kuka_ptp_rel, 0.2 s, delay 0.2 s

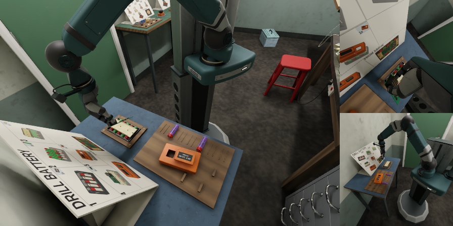R joints 82 37 84 63 62, 171 -527 131, 48 42 -77, -65 -43 -63, 12, tips 16 28 124, 15 65 125, 6 45 63. Torso joints 636. Base. Camera 589 -467 522, -64 26 -72, 44 89 -8

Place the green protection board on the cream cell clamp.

PTP_REL {A1 1.07, A2 2.14, A3 -3.67, A4 6.62, A5 10.48}
GRIP(0.0)
